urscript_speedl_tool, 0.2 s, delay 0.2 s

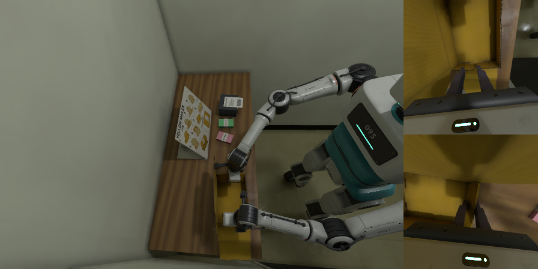R 33 1025 322, -12 99 -1, 0 1 100, 23. L 29 988 100, -19 98 0, 98 19 1, 36. Base. Camera 1061, -9 86 50, 99 11 0

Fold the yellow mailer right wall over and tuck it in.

speedl(in_tool([-0.001, 0.001, -0.001, 0.01, 0.01, 0.00]), a=5) # right
rq_move(219) # right
speedl(in_tool([0.055, 0.025, -0.154, 0.29, 0.14, -0.56]), a=5) # left
rq_move(194) # left
set_base([0.000, 0.000, 0.00])
